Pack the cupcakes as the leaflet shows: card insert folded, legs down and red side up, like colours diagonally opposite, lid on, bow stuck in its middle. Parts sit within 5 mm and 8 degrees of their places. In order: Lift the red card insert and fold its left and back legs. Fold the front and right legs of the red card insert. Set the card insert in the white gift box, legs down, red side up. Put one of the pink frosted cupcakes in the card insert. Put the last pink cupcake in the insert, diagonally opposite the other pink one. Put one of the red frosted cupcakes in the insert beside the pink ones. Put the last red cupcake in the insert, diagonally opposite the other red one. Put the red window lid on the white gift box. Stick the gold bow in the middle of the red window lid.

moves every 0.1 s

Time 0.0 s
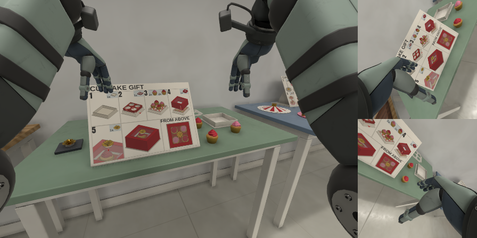C519 R536512343500600500507500600081t513490603i518589604m503590605r489590602e543525272 L449513340500600500493500400081t513510603i518411604m503410605r489410602e453521271 E503519

R500500498 L500500499
R500499498e500500501 L500499499
R500496499e500498501 L500496499
R500493499e500494501 L500492498e500494501
R501490498e500491501 L500489498e500490501
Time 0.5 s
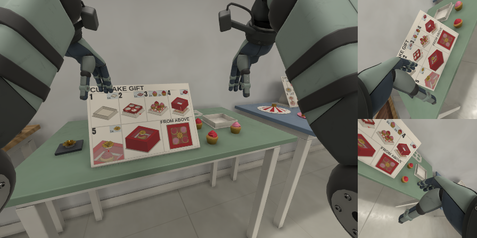C519 R536512343500600499507500600081t513490603i518589604m503590605r489590602e543525272 L449513340500600500493500400081t513510603i518411604m503410605r489410602e453521271 E503519

R501486498e500487501 L500486498e500487501
R500483499e500484501 L500483499e500484502
R500480499e501482502 L501480499e500481502
R500478499e503484507 L501478499e500481502
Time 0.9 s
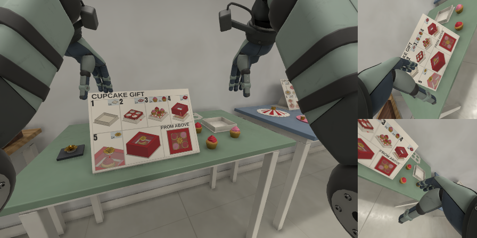C519 R536512343500600500507500600081t513490603i518589604m503590605r489590602e543525272 L449513340500600500493500400081t513510603i518411604m503410605r489410602e453521271 E503519

R500475499e505485509 L500475499e499481504
R501474499e504481505 L500473499e498481505
R501473499e502478501 L500474499e498480504
R500474498e501478500 L500476498e499479502
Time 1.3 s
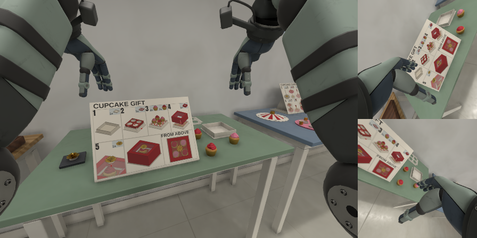C519 R536511343500600501507499600081t513490603i518589604m503590605r489590602e545526274 L449511340500600500493500400081t513510603i518411604m503410605r489410602e453521272 E503519

R500476499e499479501 L500478498e500478501
R500477500e499479501 L500477499e500479501
R500477500e499479501 L501477499e499479501
R500477499e499478500 L500478499e500478501
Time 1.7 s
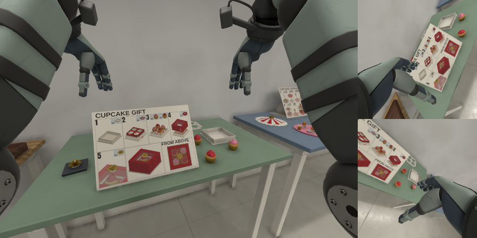C519 R536511343500600501507499600081t513490603i518589604m503590605r489590602e545526274 L449511340500600500493500400081t513510603i518411604m503410605r489410602e453521272 E503519

R500477499e499478500 L500477498e500478501
R500476499e500478501 L500477498e500478501
R500476499e500479501 L500477499e499478501
R500476499e500478501 L501476499e499479502
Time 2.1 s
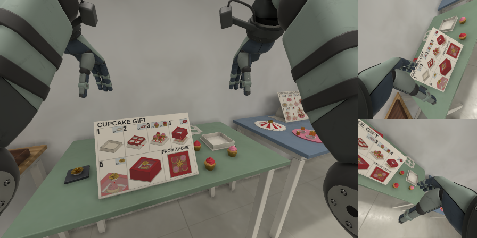C519 R536511343500600500507500600081t513490603i518589604m503590605r489590602e545526274 L449512340500600500493500400081t513510603i518411604m503410605r489410602e453521272 E503519

R500476499e500478500 L500476498e499479502
R500475499e500478500 L500476498e499479502
R500475499e500478500 L500476498e499479502
R501477499e499479501 L500478499e500479501
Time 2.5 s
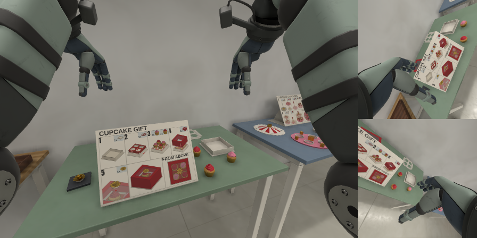C519 R536511343500600501507499600081t513490603i518589604m503590605r489590602e545526274 L449511340500600500493500400081t513510603i518411604m503410605r489410602e453521273 E503519

R501477499e499479501 L500479499e500479501
R500476499e500479501 L501477499e500478501
R500476499e500478501 L501476498e499479501
R500476499e500478501 L500476498e499479501
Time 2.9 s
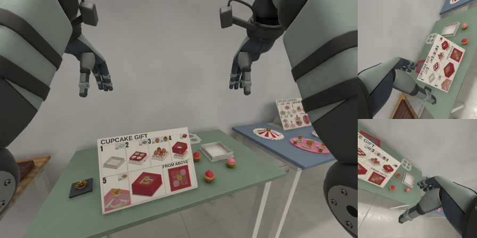C519 R536511343500600500507500600081t513490603i518589604m503590605r489590602e545526274 L449511340500600500493500400081t513510603i518411604m503410605r489410602e453521272 E503519

R500476499e499479500 L500477498e499479501
R500477499e499479501 L500478498e500479501
R500476499e500478500 L500477498e500479502
R500477499e500479501 L500477499e499479501
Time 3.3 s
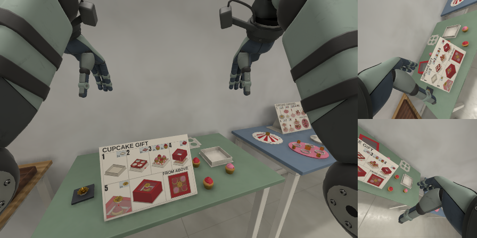C519 R536511343500600500507500600081t513490603i518589604m503590605r489590602e545526274 L449511340500600500493500400081t513510603i518411604m503410605r489410602e453521272 E503519

R501476499e500479501 L500477499e499479501
R500476499e499479501 L500477498e500479502
R500475498e500478500 L500476498e499479502
R500477498e499478500 L501477498e500479501
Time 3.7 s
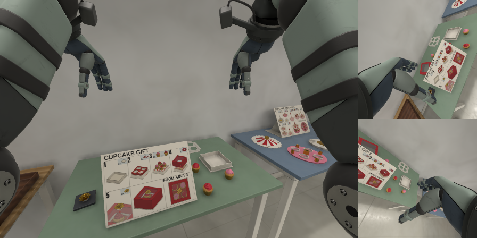C519 R536511343500600501507499600081t513490603i518589604m503590605r489590602e545526274 L449511340500600500493500400081t513510603i518411604m503410605r489410602e453521272 E503519

R501477499e500479501 L500477498e500479501
R500476499e500479501 L501477498e500479502
R500477499e500479501 L500477498e500479502
R500479499e498479501 L500479498e500478500
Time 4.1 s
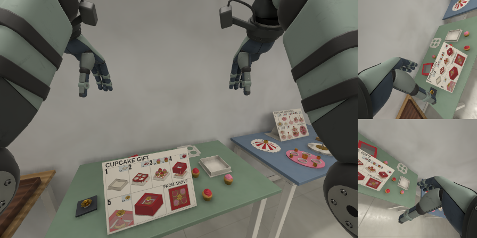C519 R536511343500600500507500600081t513490603i518589604m503590605r489590602e545526274 L449511340500600500493500400081t513510603i518411604m503410605r489410602e453521272 E503519

R500481499e495477497 L500482498e501477498
R500484498e494476492 L500485498e501480498
R500488497e497483494 L500488498e500487500
R500492497e500492500 L500492498e500493502
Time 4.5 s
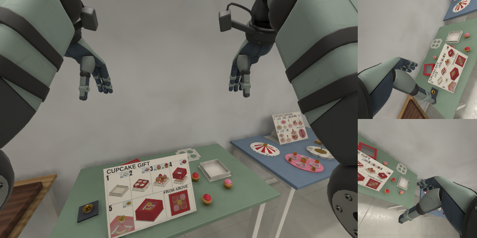C519 R536512343500600499507501600081t513490603i518589604m503590605r489590602e543525271 L449513340500600500493500400081t513510603i518411604m503410605r489410602e453520271 E503519

R501496498e500497502 L501495499e500497502
Le500500502
hold
hold
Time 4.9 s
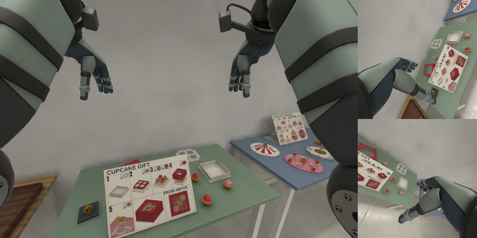C519 R536513343500600499507501600081t513490603i518589604m503590605r489590602e543525271 L449513340500600500493500400081t513510603i518411604m503410605r489410602e453520271 E503519

hold
hold
B504499499
B509498498
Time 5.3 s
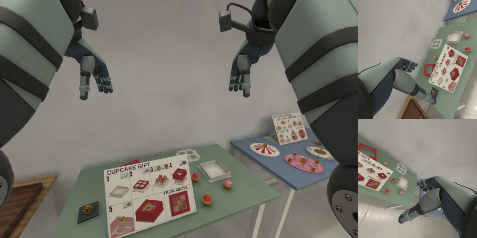C519 R536512343500600500507500600081t513490603i518589604m503590605r489590602e543525272 L449513340500600500493500400081t513510603i518411604m503410605r489410602e453520271 E503519

B514497497
B519496495
B524495494
B529493493
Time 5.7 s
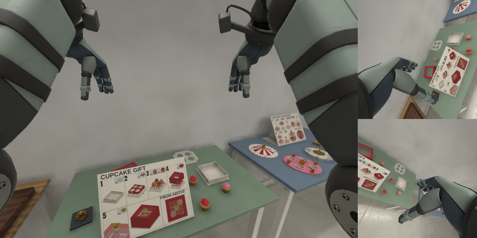C519 R536513343500600500507500600081t513490603i518589604m503590605r489590602e543525272 L449513341500600500493500400081t513510603i518411604m503410605r489410602e453521272 E503519

R501499498 B533492492
B537492491
B541491491
B545490490
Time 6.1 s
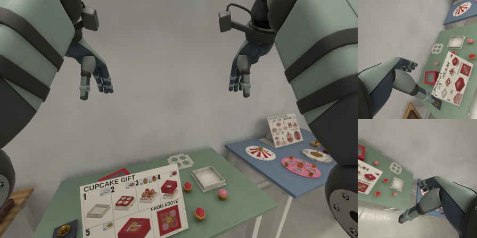C519 R536512343500600500507500600081t513490603i518589604m503590605r489590602e543525273 L449513341500600500493500400081t513510603i518411604m503410605r489410602e453521272 E503519

B547489489
B550489488
B552488487
B553488487
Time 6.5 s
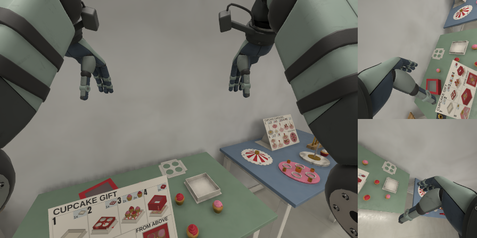C519 R536513343500600499507501600081t513490603i518589604m503590605r489590602e543525272 L449513340500600500493500400081t513510603i518411604m503410605r489410602e453521271 E503519

B555487487
B555487487
B556487487
B556488486
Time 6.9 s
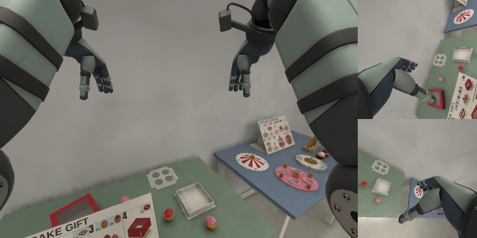C519 R536512343500600500507500600081t513490603i518589604m503590605r489590602e543525272 L449513340500600500493500400081t513510603i518411604m503410605r489410602e453520271 E503519

B555488487
B554488487
B553488488
B551488488
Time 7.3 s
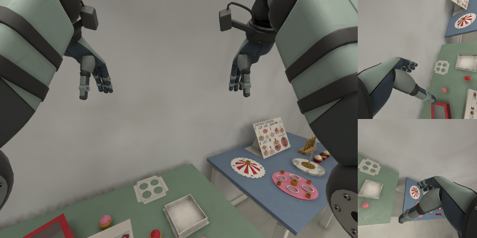C519 R536512343500600499507501600081t513490603i518589604m503590605r489590602e543525271 L449513340500600500493500400081t513510603i518411604m503410605r489410602e453520270 E503519

B548489488
B545490489
B541491490
B538491491
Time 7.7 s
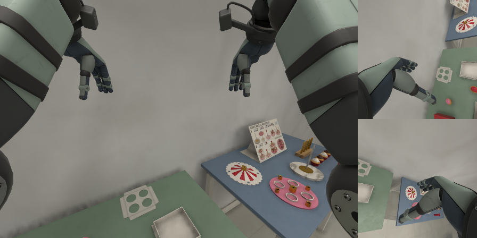C519 R536512343500600499507501600081t513490603i518589604m503590605r489590602e543525271 L449513340500600500493500400081t513510603i518411604m503410605r489410602e453520270 E503519

B534492492
B530493493
B525494494
B520496495
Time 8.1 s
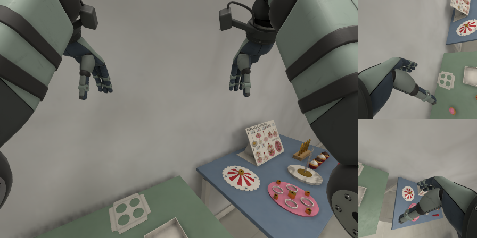C519 R536512342500600499507501600081t513490603i518589604m503590605r489590602e543525271 L449513340500600500493500400081t513510603i518411604m503410605r489410602e453520270 E503519

B516497496
B511498498
hold
hold
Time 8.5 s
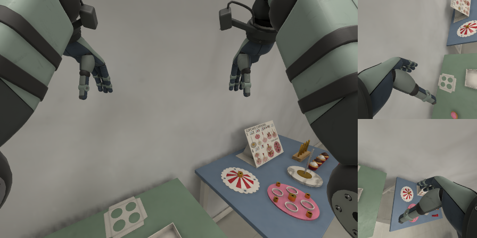C519 R536512342500600499507501600081t513490603i518589604m503590605r489590602e543525270 L449513340500600500493500400081t513510603i518411604m503410605r489410602e453520269 E503519

hold
hold
hold
hold
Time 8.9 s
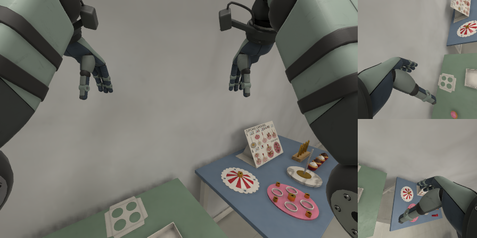C519 R536512343500600500507500600081t513490603i518589604m503590605r489590602e543525272 L449513340500600500493500400081t513510603i518411604m503410605r489410602e453520271 E503519

hold
hold
hold
hold
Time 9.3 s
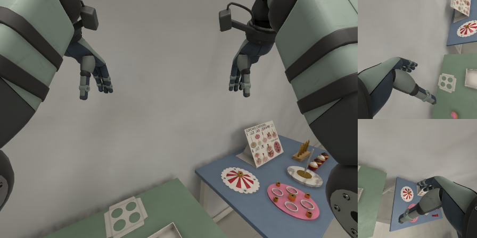C519 R536512343500600499507501600081t513490603i518589604m503590605r489590602e543525271 L449513340500600500493500400081t513510603i518411604m503410605r489410602e453520271 E503519

hold
Lm500501500
Li498500500m500516499r500509501
Li497500500m500537488r500536496
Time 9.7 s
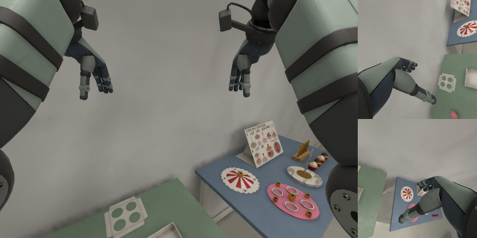C519 R536512343500600499507500600081t513490603i518589604m503590605r489590602e543525272 L449513340500600500493500400081t513510603i517411604m503415605r489412602e453520271 E503519

Li496500500m501547468r502554473
Li497500500m502535463r502544457
Lr502520462
Li499500500
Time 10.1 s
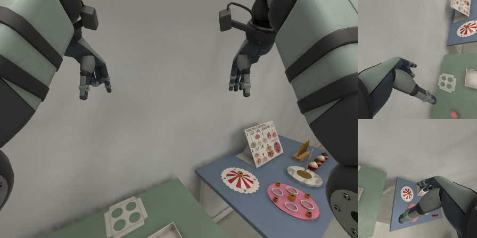C519 R536512343500600500507500600081t513490603i518589604m503590605r489590602e543525272 L449513340500600500493500400061t513510603i513411604m505463569r491467564e453520271 E503519

Lm500501494r500501494
Lm500500496r500499496
Rm500499500
Ri498500500m500484499r500491501
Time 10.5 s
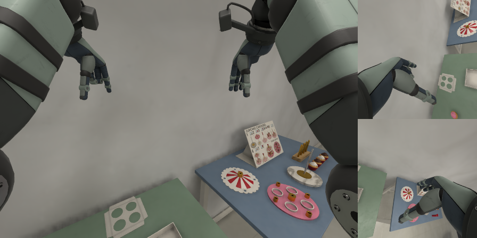C519 R536512343500600499507501600081t513490603i518589604m503589605r489590602e543525272 L449513340500600500493500400061t513511603i513411604m505464563r491466556e453520271 E503519

Ri496500500m500463488r500464495
Ri496500500m501453468r502447473
Ri497500500m502465463r502457456
Rr502481464
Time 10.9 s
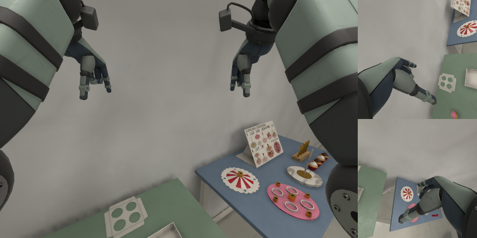C519 R536512343500600499507500600062t513490603i514589604m504540577r491537577e543525272 L449513340500600500493500400061t513511603i513411604m505464563r491466556e453520271 E503519

Rr501496481
Rm500499494
Rm500500496r500500495
Rt500503501i500497501 L499504501t500496501i500503501
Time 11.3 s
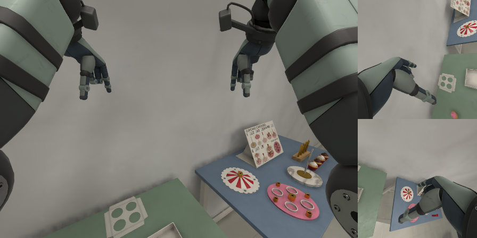C519 R536512343500600499507500600061t513489603i513589604m505536564r492533558e543525272 L449513340500600500493500400061t513511603i513411604m505464563r491466556e453520271 E503519

Rt500507501i500493501 L496509506t500493501i500507501
Rt500509499i500491498 L492519513500501500500t500491499i500510498
Rt500510494i500490493 L489530520t500490494i500510493
Rt500508492i500495494 L488538522500502500500t500493493i500505494e490507515
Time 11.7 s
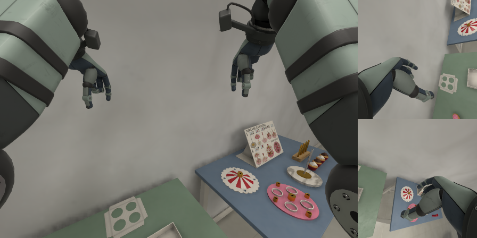C519 R536512343500600500507500600045t513500603i513577602m505536563r491534555e543525272 L446521346500600500492500400044t513500603i513423602m505464563r491466556e451521273 E503519

Rt500504495i500496494 L488541522i500503494e484508516
Rt500503496 L490540518500501500500t500497495i500502497e478508513
Rt500505499i500495499m500500499 L492537513500501500500t500493499i500507499m500500499r500500499e468506507
Rt500501498i500500499 L494532509500501501500t500499498i500501499e459504500
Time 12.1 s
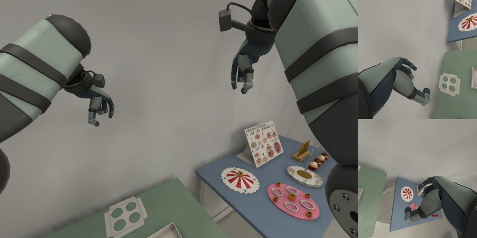C519 R536512343500600499507501600037t513506596i513573597m505537563r491534555e543525271 L442539355501600499490499400036t513494596i513428597m505464563r491466556e441524277 E503519

Rt500503500i500497500 L494532509501501501500t500497500i500503500e454505497
Rt500506500i500493499m500500498r500500498 L494538512501502500500t500492499i500508499m500500498r500500498e454510497
Rt500498500i500502500m500500499r500500499 L495546515501502500500t500502499i500498499m500500499r501500500e459514500
Rt500497498i500504499m500500501r500500501 L496551515501502500500t500501500i500498500m500500501r500500501e465518505
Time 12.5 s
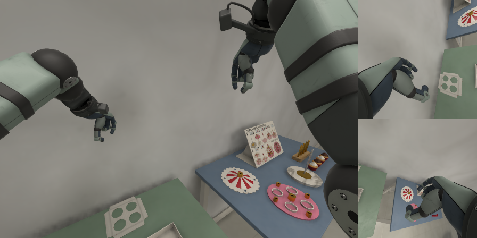C519 R536512343500600500507500600030t513509596i513568596m505537561r491534554e543526272 L439556361500600500488500401028t513489595i513433596m505464561r492466554e422528276 E503519

Rr500500501e501501501 L496552514500502500500t500506499i500494499
L496552513500502500500t500502499
L496552512500502500500
L496551511501502500500
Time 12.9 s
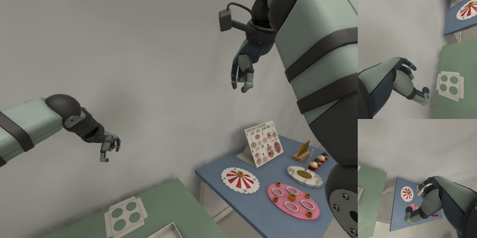C519 R536512343500600499507501600037t513506594i513573596m505537563r491534555e543525272 L437579367500600499485499401036t513494594i513427595m505464562r491466555e410537280 E503519

L496551511501502500500
L496552510500502500500
L497553511500502500500
L497552510
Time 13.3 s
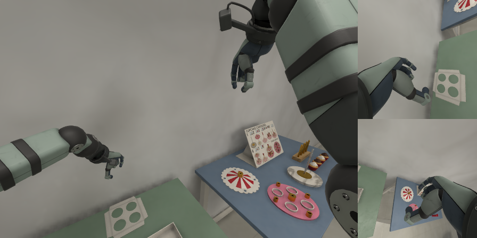C519 R536512343500600499507501600037t513506594i513573596m505537563r491534555e543525272 L435602372500600500482500402036t513494594i513427595m505464563r491466555e405546285 E503519

L497552510500502500500
L498551509e496528515
L498552509501502500500
L497552509
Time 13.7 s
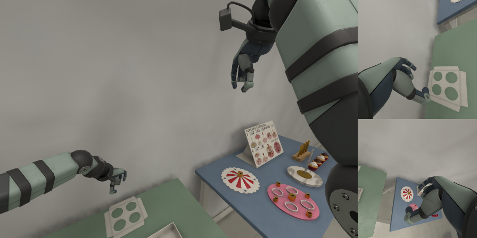C519 R536512343500600500507500600037t513506594i513573596m505537563r491534555e543525272 L434625377500600500480500402036t513494594i513427595m505464563r491466555e403558291 E503519

L497552509500501500500
L498552509500502500500
L498551509501502500500
L498549509501502500500
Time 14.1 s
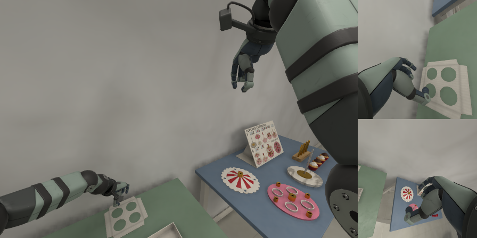C519 R536512343500600499507500600037t513506594i513573596m505537563r491534555e543525272 L432648381500600500478500403036t513494594i513427595m505464563r491466555e405569297 E503519

L498543507
L499532505
L500518503
L500507500500501500500
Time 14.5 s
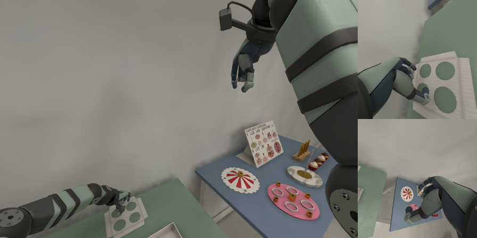C519 R536512343500600499507501600037t513506594i513573596m505537563r491534555e543525271 L431663384500600500477500403036t513494594i513427595m505464563r491466555e409578301 E503519

hold
hold
L501499499
hold
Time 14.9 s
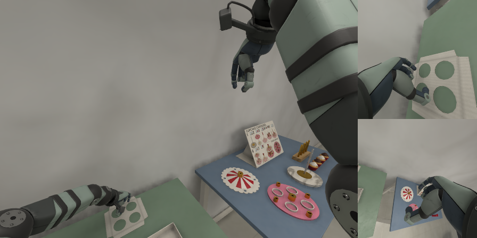C519 R536512343500600500507500600037t513506594i513573596m505537563r491534555e543525272 L431663385500600500476500403036t513494594i513427595m505464563r491466555e409579301 E503519

hold
hold
L502498498
L502497497
hold
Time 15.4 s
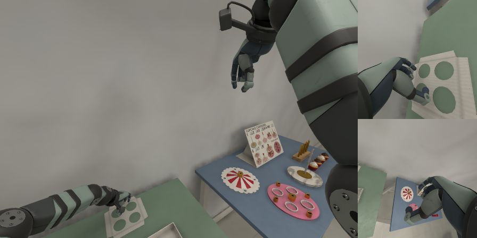C519 R536512343500600499507501600037t513506594i513574596m505537563r491534555e543525271 L431663384500600500476500403036t513494594i513427595m505464563r491466555e409579301 E503519

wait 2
Rm500496502r500497504
Rm500500506r500501508
Rm499504509r499502509
Rm499504510r499503509
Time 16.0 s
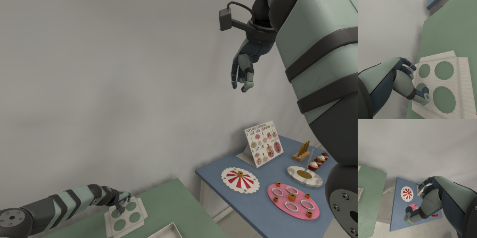C519 R536512343500600499507501600037t513506594i513573596m505536568r491534562e543525271 L431663384500600500476500403036t513494594i513427595m505464563r491466555e409579301 E503519

Rm500505509r499504509
Rm500506509r500505509
Rm500507509r500506509
Rm500508509r500507509
